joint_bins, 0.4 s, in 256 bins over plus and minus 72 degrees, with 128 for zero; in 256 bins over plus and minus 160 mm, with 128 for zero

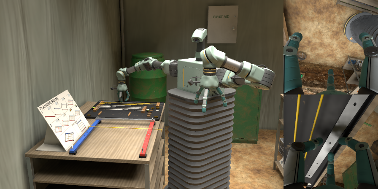R joints 83 98 -115 51 -91 79 -116, 154 -805 35, 0 0 -100, -75 -66 0, 45, tips 0 -31 147, 27 16 147, -26 15 147. L joints 119 72 -91 107 -132 147 -110, 383 415 328, 0 0 -100, 0 -100 0, 142, tips 0 82 147, 71 -41 147, -71 -41 147. Torso joints 357. Base. Camera 1401 1357 743, -54 -80 -26, -83 56 -2

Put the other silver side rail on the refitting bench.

128 127 125 127 132 126 128 81 128 128 128 128 128 128 128 128 128 128 128 128 128 128 128 128 255 128 128 128 128 128 128 128 128 128 128 128 128 128
